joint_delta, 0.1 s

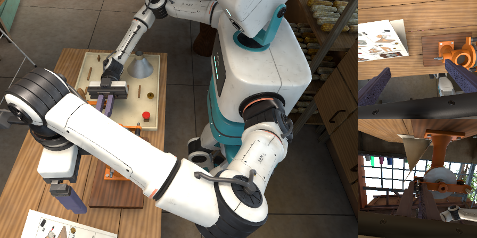R joints 86 26 -118 81 38 44 47, 504 99 161, 2 100 0, -100 2 6, 16. L joints 133 50 -113 80 -66 106 -150, 470 350 311, 0 0 -100, 4 -100 0, 128. Torso joints 354. Base. Camera 305 578 835, -6 -59 -80, -100 2 6

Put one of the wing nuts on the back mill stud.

R533476439493565528726484 L498503499504499497501500 T503
